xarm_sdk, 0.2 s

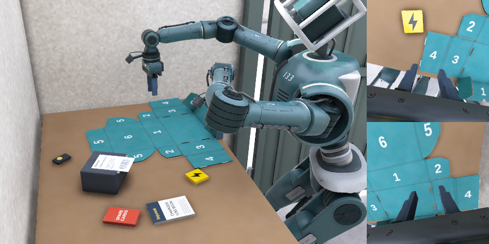R 606 -203 127, -3 7 -100, 50 -87 -7, 45. L 329 93 126, 4 -7 -100, 49 -87 8, 43. Base. Camera 273 1229 756, 13 -88 -47, -99 -15 1
right.set_servo_cartesian([605.6, -202.5, 126.5, -175.8, -0.3, 29.8])
right.set_gripper_position(347)
left.set_servo_cartesian([328.7, 92.8, 126.3, 175.5, -0.2, 29.5])
left.set_gripper_position(334)
base.move(0.0, 0.0, 0.0)

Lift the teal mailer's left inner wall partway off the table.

right.set_servo_cartesian([614.1, -212.6, 117.5, -175.8, -0.2, 29.8])
left.set_servo_cartesian([330.2, 92.9, 114.3, 175.5, -0.2, 29.0])
